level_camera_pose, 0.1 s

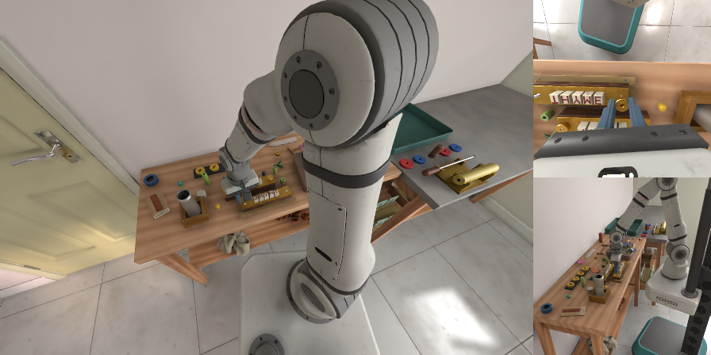R -85 576 349, 0 100 0, -90 1 -44, 22. Base. Camera 647, 0 79 61, 100 0 0
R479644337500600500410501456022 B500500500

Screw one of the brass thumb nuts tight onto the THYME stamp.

R479647338500600501410500456014
